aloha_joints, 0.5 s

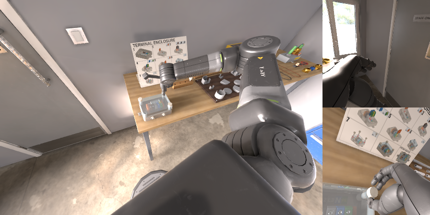R joints 105 59 -120 114 52 -74 100, 474 -327 91, -1 0 -100, 81 -58 -1, 26, tips 15 26 124, 24 69 125, 6 66 125, -10 43 56, -22 42 51. L joints 77 121 -30 139 76 -71 102, 294 444 448, 74 -9 -66, -40 -86 -33, 96, tips 15 12 123, 21 -106 124, 4 -106 125, -13 -107 122, -28 -104 102. Torso joints 347. Base. Head -32 50. Camera 59 -40 553, 53 -34 -78, -54 -84 1
[1.339, 2.120, -0.522, 2.428, 1.318, -1.247, 1.778, 1.00, 0.015, 0.012, 0.123, 0.021, -0.106, 0.124, 0.004, -0.106, 0.125, -0.013, -0.107, 0.122, -0.028, -0.104, 0.102, 1.840, 1.027, -2.100, 1.982, 0.907, -1.291, 1.744, 0.27, 0.015, 0.026, 0.124, 0.024, 0.069, 0.125, 0.006, 0.066, 0.125, -0.010, 0.043, 0.056, -0.022, 0.042, 0.051, 0.347, 0.000, 0.000, 0.000, -0.565, 0.881]

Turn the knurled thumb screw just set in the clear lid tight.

[1.341, 2.122, -0.529, 2.432, 1.313, -1.245, 1.781, 1.00, 0.015, 0.012, 0.123, 0.021, -0.106, 0.124, 0.004, -0.106, 0.125, -0.013, -0.107, 0.122, -0.028, -0.104, 0.102, 1.897, 1.224, -2.162, 1.900, 1.234, -0.684, 0.578, 0.30, 0.015, 0.025, 0.124, 0.024, 0.069, 0.125, 0.006, 0.068, 0.125, -0.010, 0.041, 0.062, -0.021, 0.041, 0.055, 0.348, 0.000, 0.000, 0.000, -0.564, 0.881]
